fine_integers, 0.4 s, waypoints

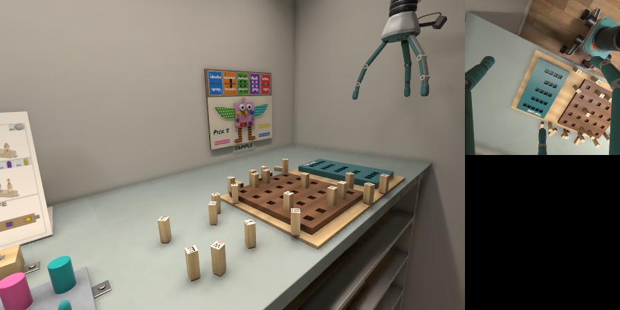R 355 -386 262, 0 0 -100, 0 100 0, 175, tips 0 -96 200, 83 48 200, -83 48 200. Base. Camera 70 364 258, 81 -53 -23, -56 -83 -5
35490,-38590,26212,18,-31395,-21,17490,0,-9617,19958,8319,4794,19963,-8318,4795,19963,0,0,0

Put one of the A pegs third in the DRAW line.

35571,-38715,26078,20,-31376,-64,17490,0,-9617,19958,8319,4794,19963,-8318,4795,19963,-881,413,-3
